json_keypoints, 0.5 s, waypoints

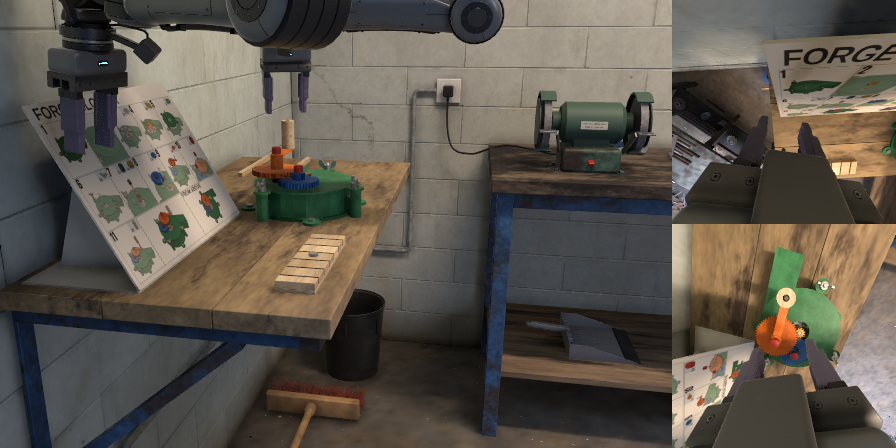R 286 -264 1064, 10 -10 -99, -71 -70 0, 60. L 261 243 1070, 13 1 -99, 9 -100 0, 44. Base. Camera -485 842 1217, 49 -82 -29, -86 -51 0
{"right": {"points": [274.2, -251.4, 1183.0, 314.5, -236.1, 1064.2, 257.6, -291.8, 1064.4]}, "left": {"points": [245.9, 241.9, 1188.8, 263.8, 210.8, 1069.8, 258.1, 274.7, 1069.6]}, "base": [0.0, 0.0, 0.000]}

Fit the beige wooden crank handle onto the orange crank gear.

{"right": {"points": [227.6, -172.7, 1183.2, 247.8, -138.7, 1063.1, 210.9, -209.3, 1063.4]}, "left": {"points": [246.0, 242.0, 1188.9, 264.0, 211.0, 1070.0, 258.3, 274.9, 1069.8]}}
